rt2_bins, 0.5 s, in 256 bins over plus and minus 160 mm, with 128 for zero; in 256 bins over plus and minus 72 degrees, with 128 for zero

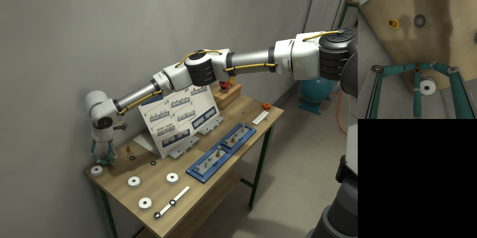R 669 -518 16, 5 -7 -100, 39 92 -5, 7, tips 0 -10 199, 8 5 199, -9 5 199. Base. Camera 591 305 801, -21 -78 -60, -96 27 -1

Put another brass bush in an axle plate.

0 113 134 145 128 128 124 255 128 128 128 128 128 128 128 128 128 128 128 128
